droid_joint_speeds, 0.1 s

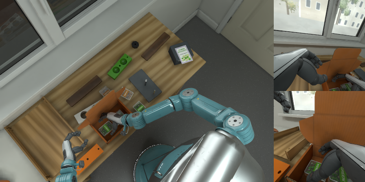R joints 48 13 -80 86 7 -45 103, 481 103 78, 3 61 -79, 100 -2 2, 81, tips 15 -2 125, 21 95 126, 4 94 125. L joints 25 64 -30 112 77 -34 49, 492 229 238, 7 -76 -64, -100 -9 0, 34, tips 15 -22 124, 21 -71 125, 4 -71 125. Torso joints 359. Base. Camera 257 155 1319, 20 -25 -95, -69 -72 4

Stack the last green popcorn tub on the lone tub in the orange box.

[-0.54, 0.12, 0.37, 0.43, -0.94, -0.09, 0.59, 0.08, 0.000, 0.000, 0.000, 0.000, 0.000, 0.000, 0.000, 0.000, 0.000, 0.00, 0.00, 0.00, 0.00, -0.01, 0.00, 0.01, 0.65, 0.000, 0.000, 0.000, 0.000, 0.000, 0.000, 0.000, 0.000, 0.000, 0.000, 0.000, 0.000, 0.00]
